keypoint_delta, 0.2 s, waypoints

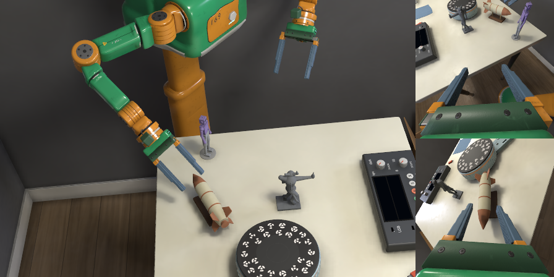R -171 1262 1057, 62 61 -50, -78 51 -35, 56. L 123 1208 1386, -29 65 -71, -93 0 38, 80. Camera 1353, -7 72 69, 100 10 0

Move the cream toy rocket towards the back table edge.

R486457510514491508490509496 L500500501500499499500499499
